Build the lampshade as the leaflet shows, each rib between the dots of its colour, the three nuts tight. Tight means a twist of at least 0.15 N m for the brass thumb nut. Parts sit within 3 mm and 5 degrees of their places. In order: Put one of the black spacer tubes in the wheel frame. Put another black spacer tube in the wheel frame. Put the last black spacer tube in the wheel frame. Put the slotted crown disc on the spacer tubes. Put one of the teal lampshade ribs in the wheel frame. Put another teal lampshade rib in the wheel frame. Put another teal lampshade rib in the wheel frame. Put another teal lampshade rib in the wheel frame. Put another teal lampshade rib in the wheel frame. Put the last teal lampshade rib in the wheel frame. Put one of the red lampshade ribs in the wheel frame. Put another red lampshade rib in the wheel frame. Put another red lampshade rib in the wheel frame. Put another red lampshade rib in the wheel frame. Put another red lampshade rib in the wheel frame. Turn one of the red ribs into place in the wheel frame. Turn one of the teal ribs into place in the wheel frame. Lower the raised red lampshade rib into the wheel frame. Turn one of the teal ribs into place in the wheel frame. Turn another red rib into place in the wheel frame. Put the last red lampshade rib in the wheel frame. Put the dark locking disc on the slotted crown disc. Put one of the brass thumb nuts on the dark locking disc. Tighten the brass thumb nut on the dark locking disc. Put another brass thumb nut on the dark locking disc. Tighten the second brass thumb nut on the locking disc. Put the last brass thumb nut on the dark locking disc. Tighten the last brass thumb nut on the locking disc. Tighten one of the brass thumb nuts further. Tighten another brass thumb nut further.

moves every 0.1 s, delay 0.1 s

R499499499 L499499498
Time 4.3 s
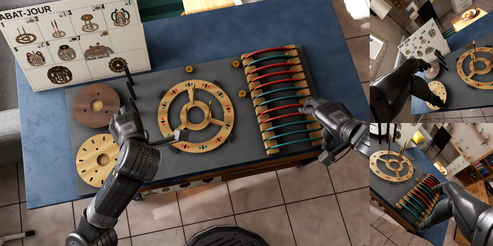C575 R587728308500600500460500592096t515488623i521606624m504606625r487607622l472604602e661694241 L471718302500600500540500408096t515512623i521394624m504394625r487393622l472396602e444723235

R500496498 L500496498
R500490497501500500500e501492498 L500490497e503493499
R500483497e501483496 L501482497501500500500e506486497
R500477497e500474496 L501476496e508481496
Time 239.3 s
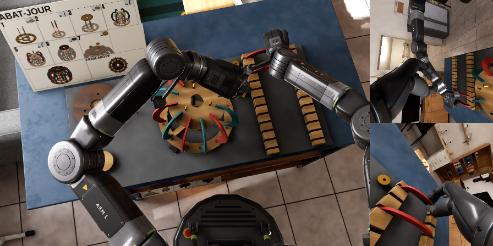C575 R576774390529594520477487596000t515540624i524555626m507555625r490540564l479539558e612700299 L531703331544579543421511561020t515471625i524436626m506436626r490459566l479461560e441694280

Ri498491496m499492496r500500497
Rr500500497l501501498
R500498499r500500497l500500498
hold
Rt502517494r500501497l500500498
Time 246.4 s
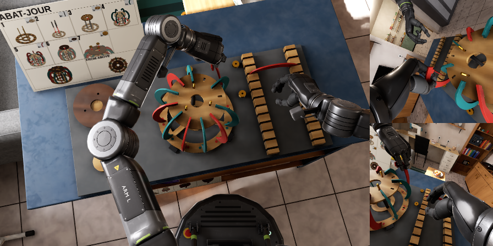C575 R568735332464593511498487599016t515531625i524562625m506562625r490540566l479539559e661688277 L520741361517597518406511532000t516459623i523449625m505447625r490457556l478458551e463701293

R501500498500503499500 L497514497498500501500
R499499499 L499505498
hold
hold
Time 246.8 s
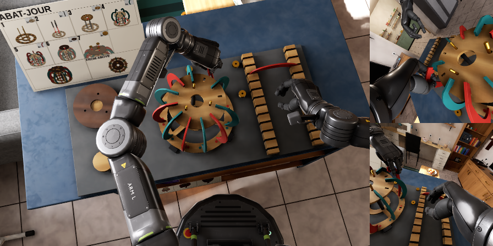C575 R569735331466593513503487599016t515531625i524562625m506562625r490540566l479539560e661688277 L518747360516598514406510532000t516459623i523449625m505447625r490457556l478458551e463703293

hold
hold
hold
Lt498486494
hold
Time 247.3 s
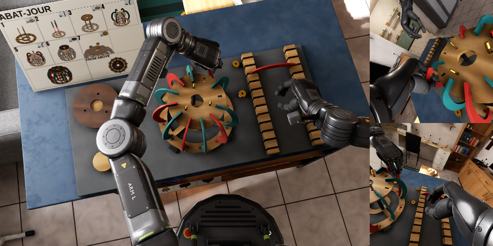C575 R569736331466593513503487599016t515531625i524562625m506562625r490540566l479539560e661688277 L519747360515598514406510532000t516459623i523449625m505447625r490457556l478458551e463703293

hold
L500499499503504502500
L499500498507508504500
L500500497509511505500
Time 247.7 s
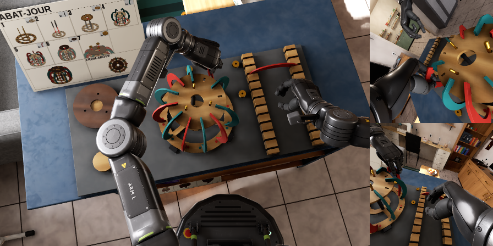C575 R569736331466593513503487599016t515531625i524562625m506562625r490540566l479539560e661688277 L519747361514598516407508536000t515459623i523449625m505447625r490457556l478458551e464703293

L499499496508511505500
L499499496508511504500e498494501
L499499497508510504500
L499500497508511505500
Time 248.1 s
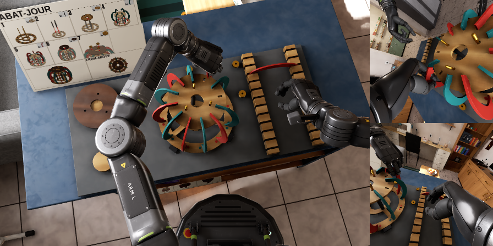C575 R569736331466593513503487599016t515531625i524562625m506562625r490540566l479539560e661688277 L518747360511596526414496550000t515459623i523449625m505447625r490457556l478458551e462701293

L499500497508511505500
L499500497508510504500
L499499497508510504500
L499501497508510504500
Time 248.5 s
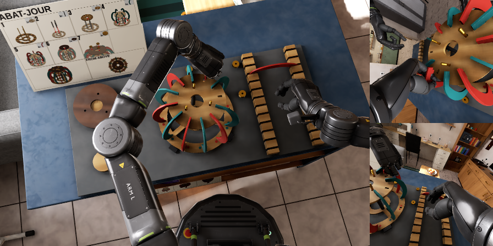C575 R569735331466593513503487599016t515531625i524562625m506562625r490540566l479539560e661688277 L518748359510593536423484561000t515459623i523449625m505447625r490457556l478458551e461700292

L498503497506508504500
L498503498503505502500t497486495i499505498
hold
hold
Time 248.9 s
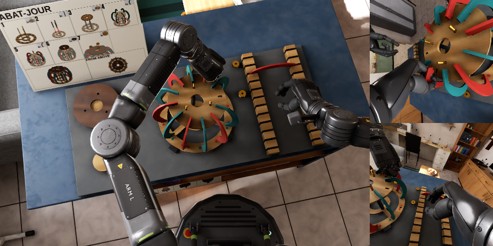C575 R569736331466593513503487599016t515531625i524562625m506562625r490540566l479539560e661688277 L518748359510590542430477568000t515459624i523450625m505447625r490457556l478458551e461700292

hold
hold
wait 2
L499502498501497500500
L499504497501495499500
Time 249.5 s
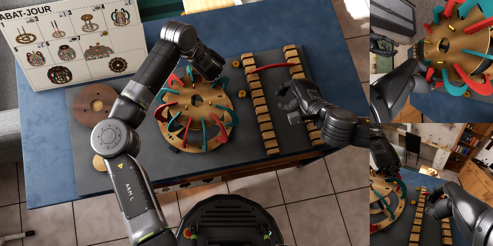C575 R569736331466593513503487599016t515531625i524562625m506562625r490540566l479539560e661688277 L518748359510590542430477567000t515459624i523450625m505447625r490457556l478458551e460700292

L498505497
L498504498
L499505498
L499506498t498485494i500503499
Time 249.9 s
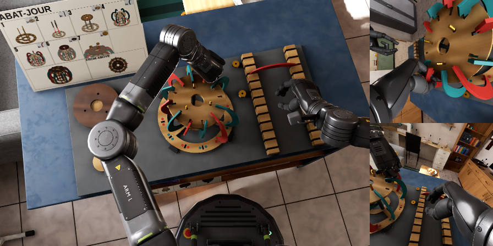C575 R569735331466593513503487599016t515531625i524562625m506562625r490540566l479539560e661688277 L518749359509590543427477564000t514459624i522451624m505447625r490457556l478458551e459701291

hold
L498506498
Lt498485494i500500499
hold
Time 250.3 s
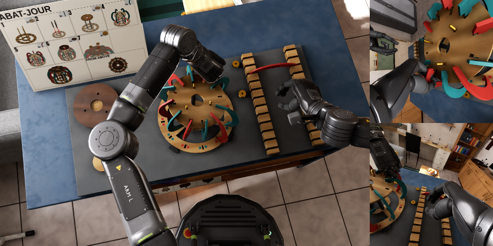C575 R569736331466593513503487599016t515531625i524562625m506562625r490540566l479539560e661688277 L518749359509590543427477564000t514460624i523452624m505447625r490457556l478458551e459701291

hold
hold
hold
hold
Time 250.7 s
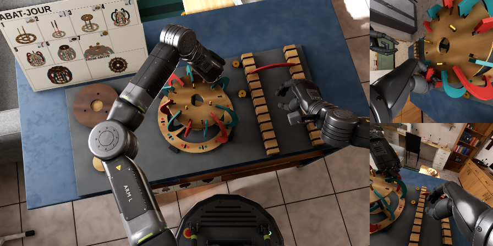C575 R569736331466593513503487599016t515531625i524562625m506562625r490540566l479539560e661688278 L518749359509590543427477564000t514459624i522452623m505447625r490457556l478458551e459701291

hold
hold
L498503498
L498501498
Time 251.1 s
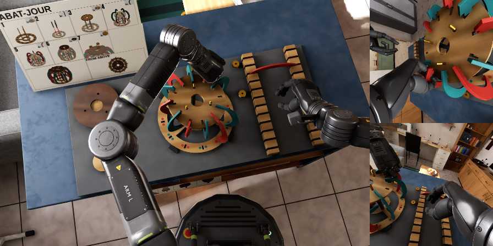C575 R569736331466593513503487599016t515531625i524562625m506562625r490540566l479539560e661688278 L518749359509590543427477564000t514459624i522452623m505447625r490457556l478458551e459701291

L498498498
L498496497
hold
Li500501500m500510495
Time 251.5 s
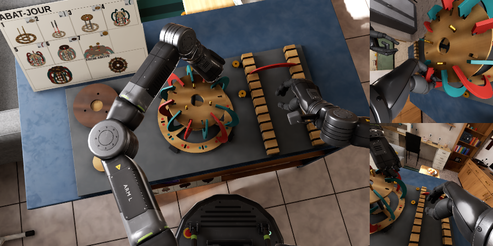C575 R569736331466593513503487599016t515531625i524562625m506562625r490540566l479539560e661688277 L518748359509590543427477564000t514459624i523450624m505447625r490457556l478458551e459701291

L500499498
hold
hold
hold
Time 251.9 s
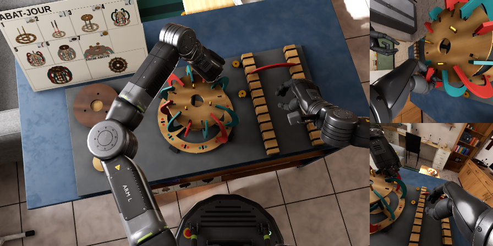C575 R569735331466593513503487599016t515531625i524562625m506562625r490540566l479539560e661688277 L518748359509590543427477564000t514459624i523451624m506447625r490457556l478458551e459701291

hold
hold
hold
hold
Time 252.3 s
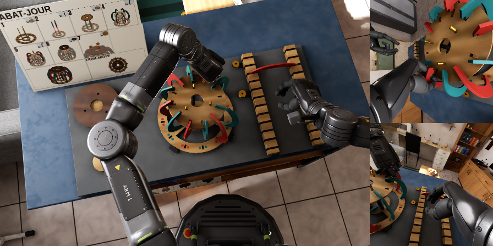C575 R569735331466593513503487599016t515531625i524562625m506562625r490540566l479539560e661688277 L518748359509590543427477564000t514459624i523450624m506447625r490457556l478458551e459701291

hold
hold
L499502498500498499500
L499504498500497498500
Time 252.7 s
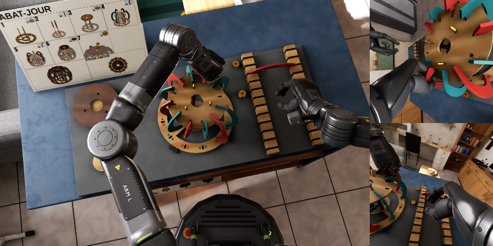C575 R569736331466593513503487599016t515531625i524562625m506562625r490540566l479539560e661688277 L518748359509590543427477564000t514459624i523451624m506447625r490457556l478458551e458701291

L499505498
L499504498
L499505498
L499506498i500499501
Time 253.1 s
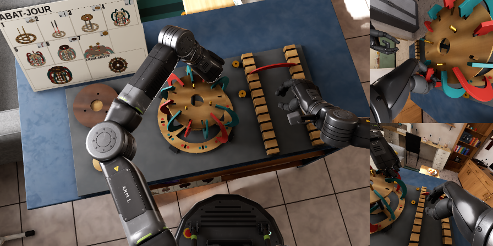C575 R569735331466593513503487599016t515531625i524562625m506562625r490540566l479539560e661688277 L518749359510590543425478562000t514459624i523452624m506447625r490457556l478458551e458702291

hold
hold
L499505498
hold
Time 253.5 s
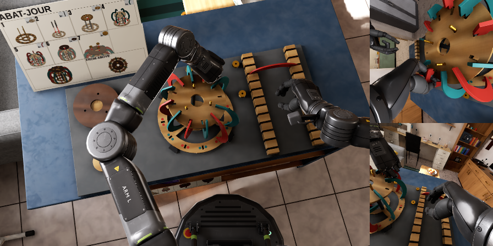C575 R569736331466593513503487599016t515531625i524562625m506562625r490540566l479539560e661688277 L518749359510590543425478562000t514460624i522452624m506447625r490457556l478458551e458702291

hold
hold
hold
Lt499484493i501497500
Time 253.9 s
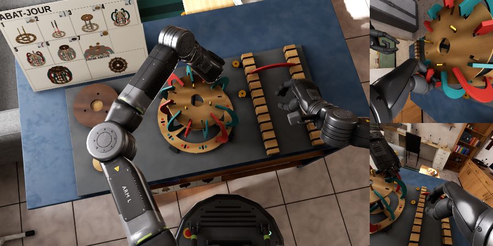C575 R569736331466593513503487599016t515531625i524562625m506562625r490540566l479539560e661688278 L518749359510590543425478562000t514460624i522452624m506447625r490457556l478458551e458702291

hold
hold
L499503498
L499500498
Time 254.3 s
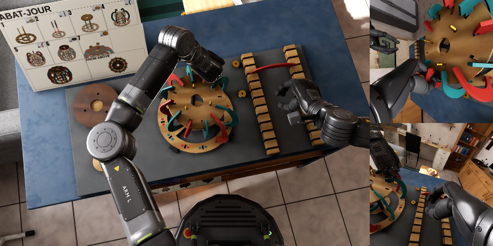C575 R569736331466593513503487599016t515531625i524562625m506562625r490540566l479539560e661688278 L518749359510590543425478562000t514459624i522452623m506447625r490457556l478458551e458702291

L499498497
L500497497
L500497497
hold
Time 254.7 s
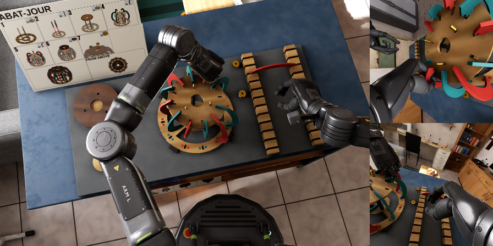C575 R569736331466593513503487599016t515531625i524562625m506562625r490540566l479539560e661688277 L518748359509590543425478562000t514459623i523450624m506447625r490457556l478458551e458702291

hold
Lt499485494m500511494
hold
hold
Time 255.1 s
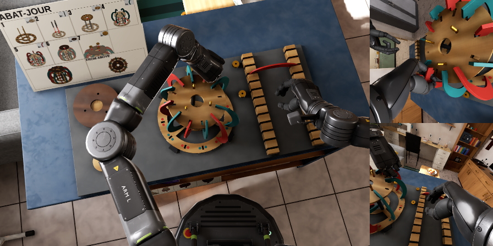C575 R569735331466593513503487599016t515531625i524562625m506562625r490540566l479539560e661688277 L518748359509590543425478562000t514459623i523450624m507447625r490457556l478458551e458701291

L500501497
L500503497498500499500
L500503497
L500503498
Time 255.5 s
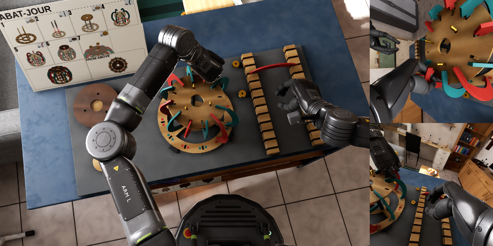C575 R569735331466593513503487599016t515531625i524562625m506562625r490540566l479539560e661688277 L518749359510590542425479562000t515459624i523451624m508447625r490457556l478458551e458702291

L500504498e500498500
L500505498e500499500
L499505498t499484494i501497502
L499506497
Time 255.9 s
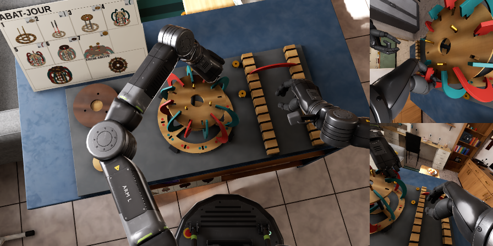C575 R569736331466593513503487599016t515531625i524562625m506562625r490540566l479539560e661688277 L518749359510590542425480563000t514459624i523451624m508447625r490457556l478458551e458701291

hold
L498506498t500484493m497512493
hold
hold
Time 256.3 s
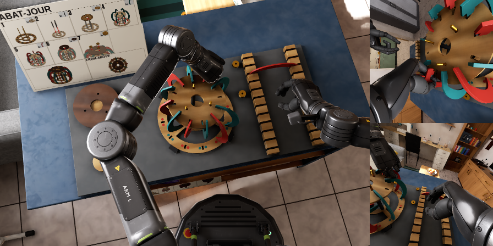C575 R569735331466593513503487599016t515531625i524562625m506562625r490540566l479539560e661688277 L518749359510590542425480563000t514460624i523451624m506447625r490457556l478458551e458701291

hold
Lt501483494m501510495
hold
hold
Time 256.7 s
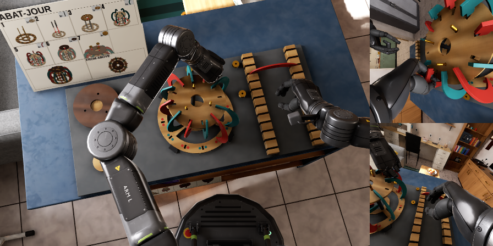C575 R569735331466593513503487599016t515531625i524562625m506562625r490540566l479539560e661688278 L518749359510590542425480563000t514460624i523452624m505447625r490457556l478458551e458701291

hold
L498503498
L498500498
L498497498
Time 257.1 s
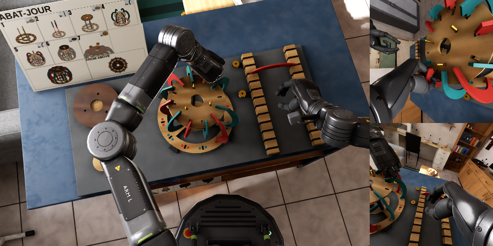C575 R569736331466593513503487599016t515531625i524562625m506562625r490540566l479539560e661688278 L518749359510590542425480563000t514459624i523451625m505447625r490457556l478458551e458701291

L499495497
Lt500484493i500500499
L499498497
hold
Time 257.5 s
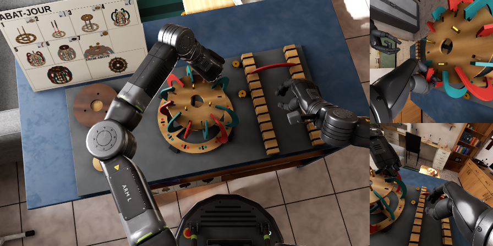C575 R569736331466593513503487599016t515531625i524562625m506562625r490540566l479539560e661688277 L518748359510590542425479563000t515459624i523450624m506447625r490457556l478458551e458701291

hold
hold
L499502497501502502500
L498504496502504504500
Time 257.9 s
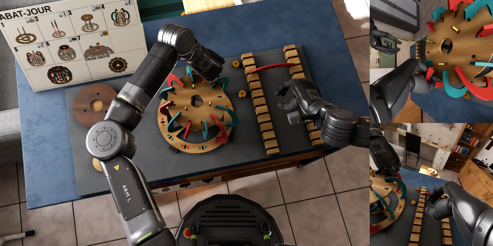C575 R569735331466593513503487599016t515531625i524562625m506562625r490540566l479539560e661688277 L518748359510590542425479563000t515459624i523450624m506447625r490457556l478458551e458701291

L498504496501504504500
hold
L498503497
L498505497t499485494i501499501m500512494
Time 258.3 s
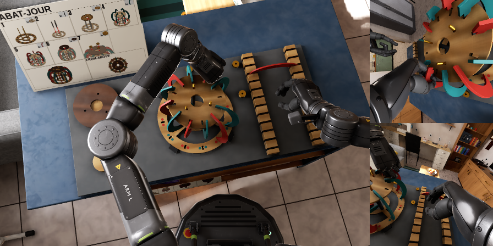C575 R570736331466593513503487599016t515531625i524562625m506562625r490540566l479539560e661688277 L518749359508590543428475565000t515459624i523450624m506447625r490457556l478458551e459700291

hold
L497506497
hold
L496506498
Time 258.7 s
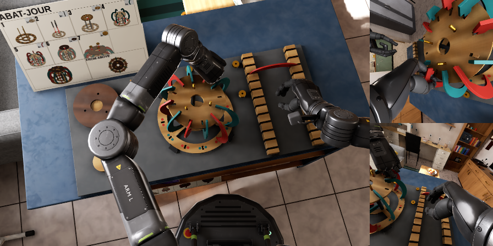C575 R570735331466593513503487599016t515531625i524562625m506562625r490540566l479539560e661688277 L518749359508590543428475565000t514460624i523452624m508447625r490457556l478458551e459701291

L496506498t500483493i501496501m497512493
hold
hold
hold
